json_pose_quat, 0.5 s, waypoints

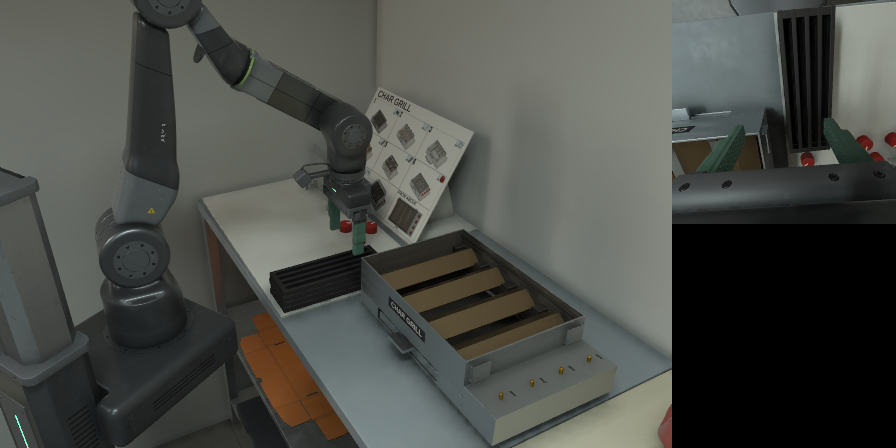R 358 -260 1015, 3 4 -100, 50 86 4, 89. Base. Camera -492 -814 1603, 72 49 -48, 55 -83 -2
{"arm": {"position": [0.358, -0.260, 1.015], "rotation": [0.009, 0.261, 0.965, 0.021], "gripper": 0.089}, "base": [0.000, 0.000, 0.000]}

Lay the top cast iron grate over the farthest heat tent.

{"arm": {"position": [0.317, -0.185, 1.004], "rotation": [0.000, 0.261, 0.965, 0.004]}}
